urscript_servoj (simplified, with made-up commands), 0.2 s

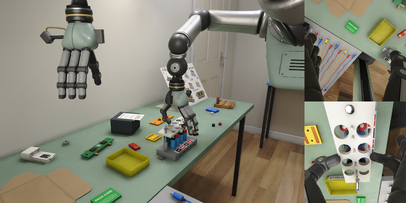R joints 98 3 -111 102 -69 3 19, 421 38 105, 0 -2 -100, -99 17 0, 49, tips 0 -35 132, 23 77 145, 0 32 134, -23 77 145. L joints 142 49 -142 97 -78 30 -123, 521 400 324, 0 0 -100, 35 -94 0, 126, tips 0 76 145, 23 -74 147, 0 -74 147, -23 -74 147. Torso joints 749. Base. Camera 129 783 428, 46 -85 -27, -88 -47 -1
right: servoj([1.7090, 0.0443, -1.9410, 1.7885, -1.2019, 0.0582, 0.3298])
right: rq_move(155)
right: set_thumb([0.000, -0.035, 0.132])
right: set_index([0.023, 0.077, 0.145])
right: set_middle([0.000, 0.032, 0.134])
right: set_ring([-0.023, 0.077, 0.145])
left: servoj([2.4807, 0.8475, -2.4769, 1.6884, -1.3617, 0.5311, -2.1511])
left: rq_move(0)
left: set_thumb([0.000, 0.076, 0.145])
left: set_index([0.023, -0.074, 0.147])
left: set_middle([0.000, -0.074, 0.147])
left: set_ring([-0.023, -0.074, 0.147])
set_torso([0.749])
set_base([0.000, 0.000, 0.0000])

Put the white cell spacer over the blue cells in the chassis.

right: servoj([1.6992, 0.0446, -1.9475, 1.7861, -1.1958, 0.0479, 0.3282])
right: rq_move(187)
right: set_thumb([0.000, -0.022, 0.127])
right: set_middle([0.000, 0.015, 0.127])
